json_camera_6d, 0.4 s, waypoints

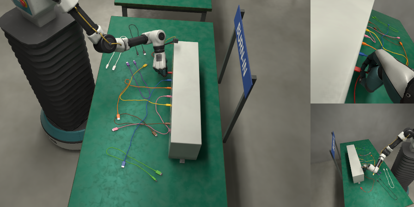R 67 -174 1720, 29 60 75, -18 80 -57, 0, tips 15 39 106, 19 52 108, 6 45 65, -10 42 59, -21 40 53. Base. Camera 1344, 3 -57 -82
{"arm": {"position": [0.067, -0.174, 1.720], "rotation": [0.939, -0.035, -0.343, -0.179, 0.801, -0.572], "gripper": 0.000, "thumb": [0.015, 0.039, 0.106], "index": [0.019, 0.052, 0.108], "middle": [0.006, 0.045, 0.065], "ring": [-0.010, 0.042, 0.059], "little": [-0.021, 0.040, 0.053]}, "base": [0.000, 0.000, 0.000]}

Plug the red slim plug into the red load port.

{"arm": {"position": [0.061, -0.174, 1.718], "rotation": [0.966, -0.094, -0.242, -0.065, 0.816, -0.574], "gripper": 0.000, "thumb": [0.021, 0.061, 0.091], "index": [0.024, 0.030, 0.091], "middle": [0.006, 0.045, 0.065], "ring": [-0.010, 0.042, 0.059], "little": [-0.021, 0.041, 0.052]}, "base": [0.000, 0.000, 0.001]}
